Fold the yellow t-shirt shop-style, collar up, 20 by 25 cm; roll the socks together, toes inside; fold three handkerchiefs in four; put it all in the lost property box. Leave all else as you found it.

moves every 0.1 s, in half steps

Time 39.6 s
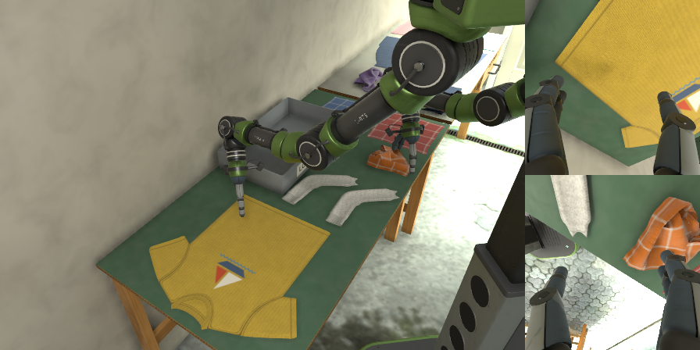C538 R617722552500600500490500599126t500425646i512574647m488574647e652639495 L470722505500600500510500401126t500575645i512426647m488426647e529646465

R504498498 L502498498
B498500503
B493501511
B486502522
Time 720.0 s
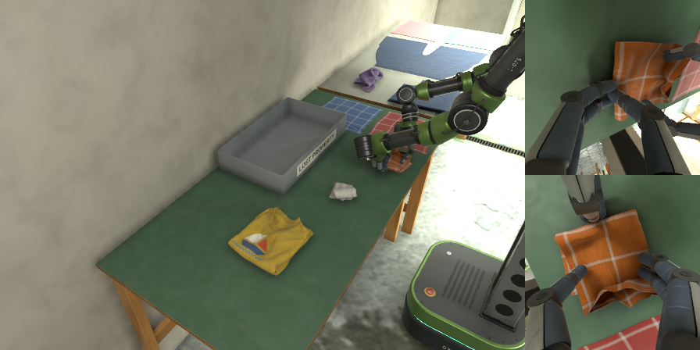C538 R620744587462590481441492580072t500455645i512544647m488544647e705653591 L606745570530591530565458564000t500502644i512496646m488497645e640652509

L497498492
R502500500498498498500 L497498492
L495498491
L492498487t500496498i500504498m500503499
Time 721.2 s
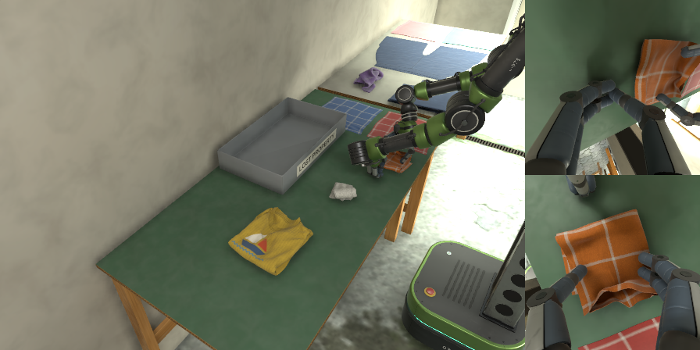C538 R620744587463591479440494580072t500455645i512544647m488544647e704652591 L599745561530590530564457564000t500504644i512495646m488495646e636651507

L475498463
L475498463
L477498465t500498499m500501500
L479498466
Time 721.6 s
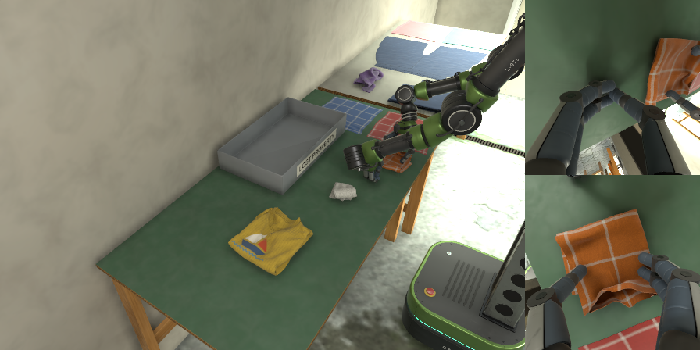C538 R620744587463591479440494580072t500455645i512544647m488544647e704652591 L595745555530591530564457564000t500504644i512495646m488495646e632650506

L482498472
L485498478t500498500
L492498485
L497498492
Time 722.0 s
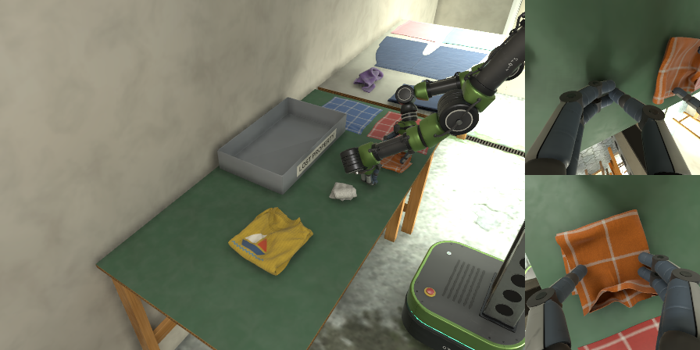C538 R620744587463591479440494580072t500455645i512544647m488544647e704652591 L592745551530591530565457563000t500503645i512495646m488495646e629649505

hold
Lt500499499
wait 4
L504498501
L504498503
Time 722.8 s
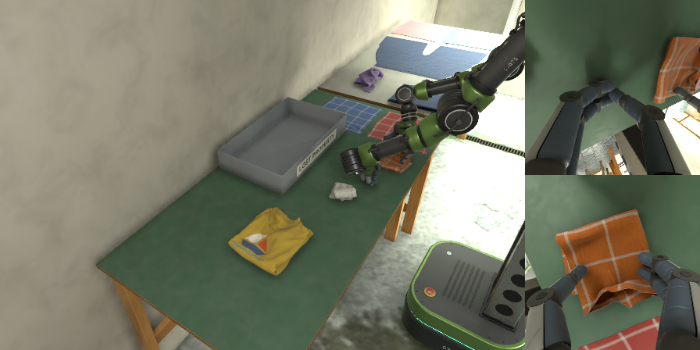C538 R620744587463591479440494580072t500455645i512544647m488544647e704652591 L592745551530591530565458564000t500504644i512495646m488495646e629649505

hold
hold
L502498500
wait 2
R502492500t500509500i500492500m500492500 L512486517
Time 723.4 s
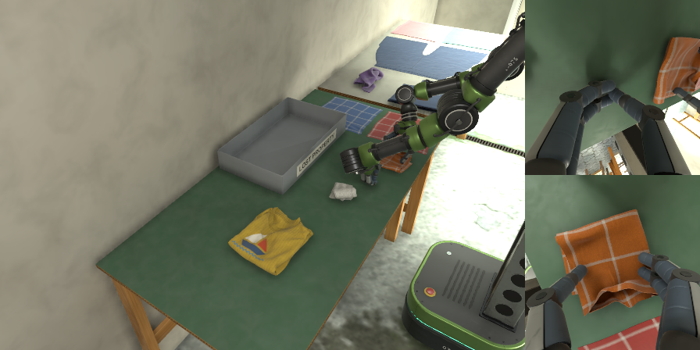C538 R620744587463591479440494580072t500455645i512544647m488544647e704652591 L592745551530591530565458564000t500504644i512495646m488495646e629649505

R502486500t500512500i500488500m500488500 L524474533498500502500
R502482500t500512500i500488500m500488500 L534466546497500504500
R504484499t500512500i500488500m500488500 L539466549497500504500
R504486501t500512500i500488500m500488500 L538470547497500504500
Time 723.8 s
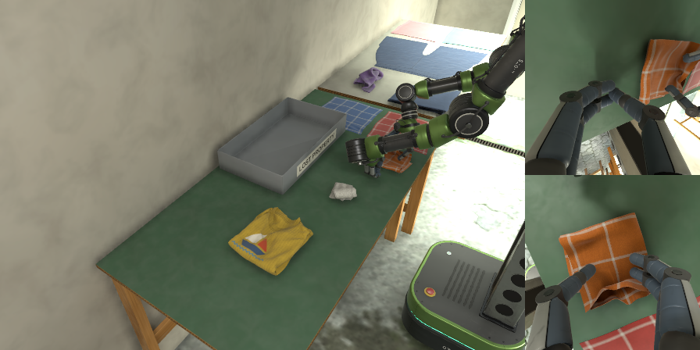C538 R620741587463590479440493580044t500469646i512530647m488530647e705653591 L597741558529592528565460564000t500504644i512495646m488495646e638652505

R504490499t500501500i500498500m500498500 L534478546497500504500
R502494500502500502500t500506499i500495499m500495499 L532488542497500504500
R502496500502502504500t500502500i500498500 L532494542497500504500
R502498500504502503500t500507499i500494499m500494499 L533498540
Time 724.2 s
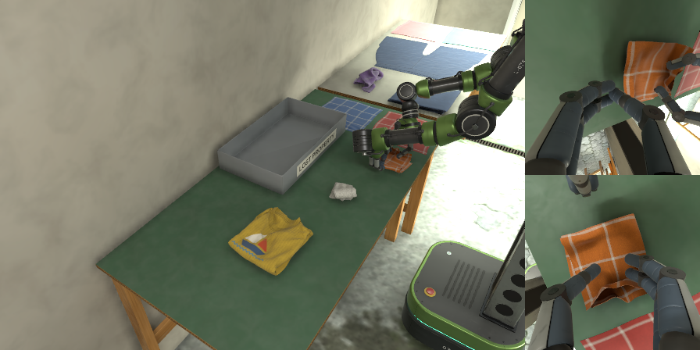C538 R620741587462590480440492580033t500475645i512525647m488525646e706653590 L602739565526593526566463565000t500504644i512495646m488495646e644654505

R506500501504502503500t500502500i500497500m500497500 L533498540497500504500
R506500501504502503500t500503500m500498500 L531500540
R508500501504502503500t500507498i500494499m500495499 L531502538497500504500
R506500499504504503500t500501500i500499500m500499500 L527502535
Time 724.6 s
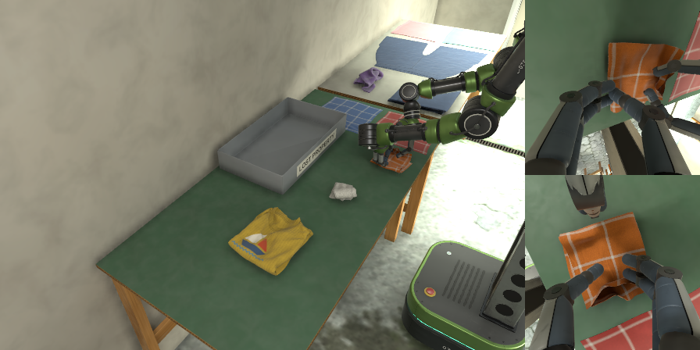C538 R621741587460590483441489580023t500480644i512520646m488521646e709654590 L607739571524594524567466566000t500504644i512495646m488495646e647654506

R504500499504504503500t500505499i500495499m500495499 L524502531497500504500
R504502499504502503500t500497502i500501501m500501501 L519502524
R506502499504502503500 L517504520496500502500
R504504499t500497501 L512506513498500502500
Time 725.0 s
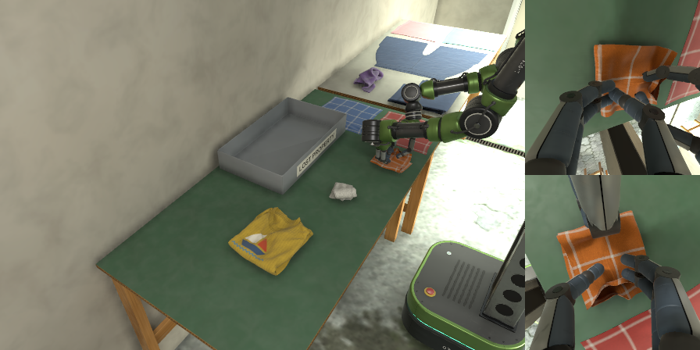C538 R621741587458590486443486581024t500479646i512520647m488520647e711654589 L610740575523595522568468566000t500504644i512495646m488495646e649655507

R502504500i500501500 L509510509
R502508500 L507516505
R502510500 L505522505
R502514500 L504526503
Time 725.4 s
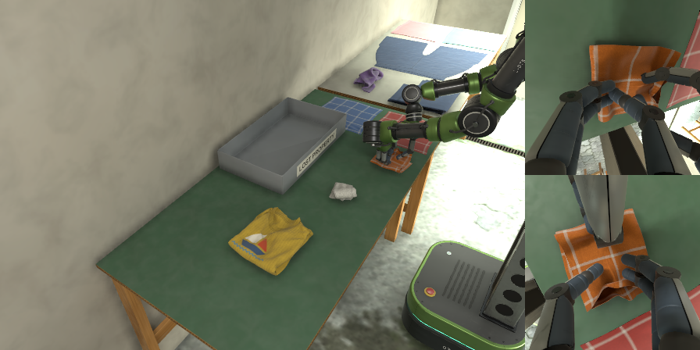C538 R621743587458590486443486581025t500478645i512521647m488521647e711654589 L611743577522595522568469566000t500504644i512495646m488495646e648654508

R502514500 L504528501
L504522499
R502504500 Lt500494497i500505498m500505498
Lt500490495i500509496m500508496
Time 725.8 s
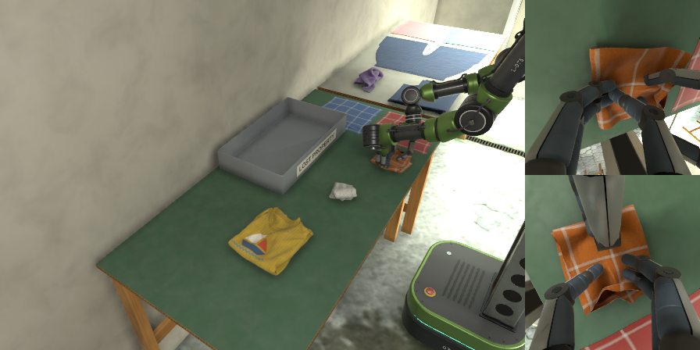C538 R621744587458590486443486581025t500478645i512521647m488521647e710654589 L611746577522595522568469566000t500503644i512495646m488495646e646654509

Lt500489494i500509496m500509496
Lt500490495
hold
Rt500492500i500508500m500508500 Lm500507497
R502500500t500483500i500517500m500517500 L502502502
R502500500498500500500t500484500 L500504500
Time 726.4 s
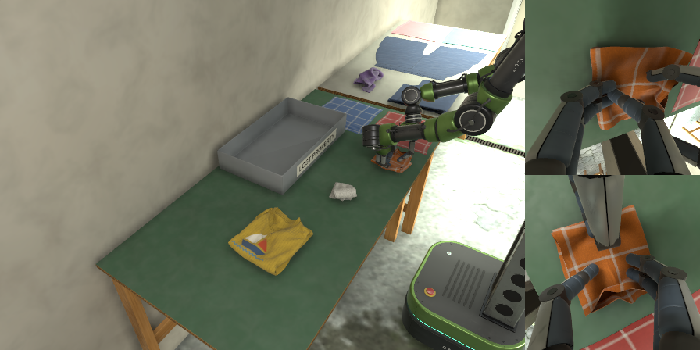C538 R621744587458590486443486581045t500468646i512530647m488530647e710654589 L611746577522595522568469566000t500502644i512497645m488496645e646654509

R502500500496498499500i500511500 L499504496
L497502492
R500500500496498497500 L495502491
R500500500498498496500 L492502487
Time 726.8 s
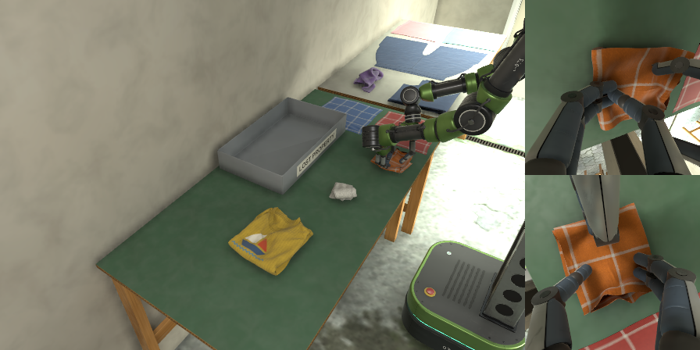C538 R621745587459590484442488581059t500462646i512537647m488537647e709654590 L610746576522595522568469566000t500502644i512497645m488497645e646653509

R500498500498498496500 L492502485
R500498500498498498500 L492502483
R502498500498498498500 L491502481
R502498500498498498500 L489502479
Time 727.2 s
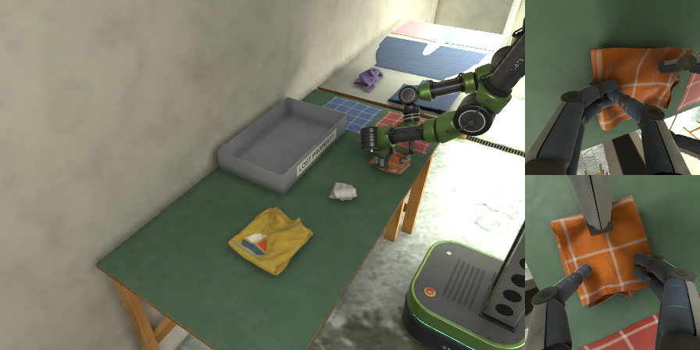C538 R621745587461590482441490580059t500461646i512537647m488537647e707653590 L608746574522595522568469566000t500502644i512497645m488497645e645653509

L489502477
L487502477
R502500500498500498500 L487502477
L487502477
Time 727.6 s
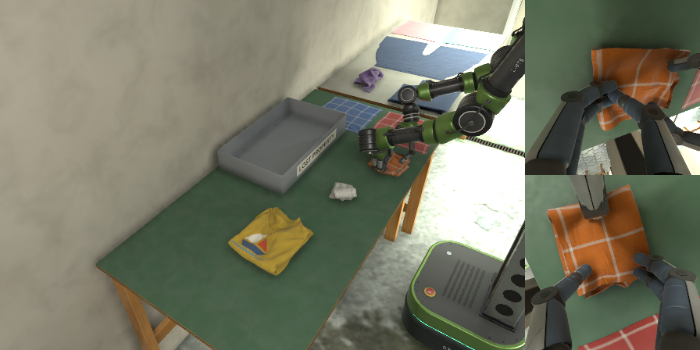C538 R621745587462590481441491580059t500461646i512537647m488537647e706653590 L606746571522595522568469566000t500502644i512497645m488497645e644653508

L487502476
R500498498 L487502476
L486502474
L484502472
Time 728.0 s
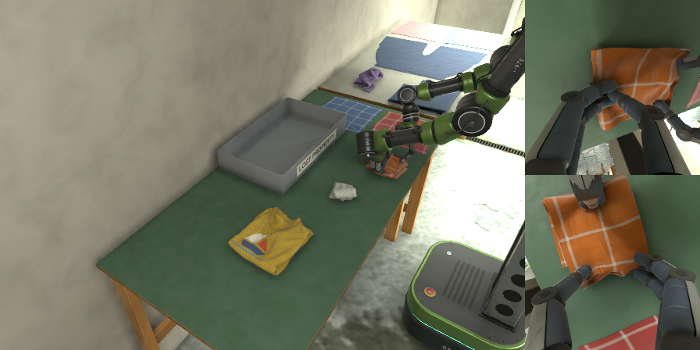C538 R621745587462590481441492580059t500461646i512537647m488537647e706653591 L603746567522595522568469566000t500502644i512497645m488497645e643653508

L484502470
L480502468
L478502467
L477502463
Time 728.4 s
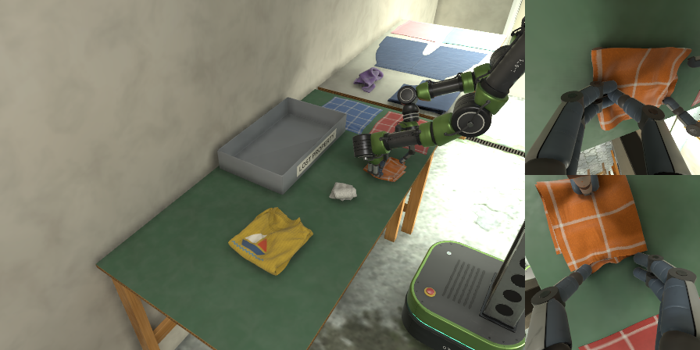C538 R621745587462590481441492580059t500461646i512537647m488537647e706653591 L600747562522595522568468566000t500502644i512497645m488497645e641653507

L475502461
L475502459
L475502459
L477502463
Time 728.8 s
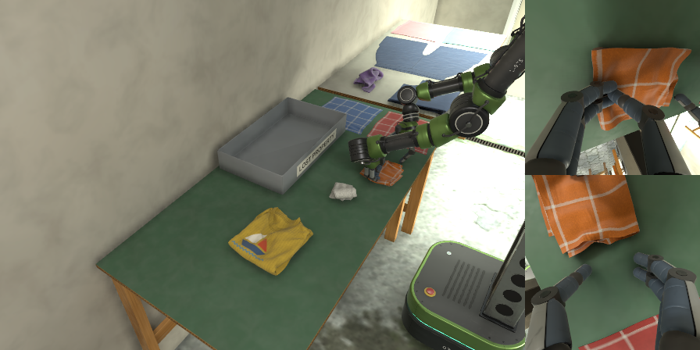C538 R621745587462590481441492580059t500461646i512537647m488537647e706653591 L595747556522595522568468566000t500502644i512498645m488497645e639652506

L479502466
L484502472
L489502479
L494502487
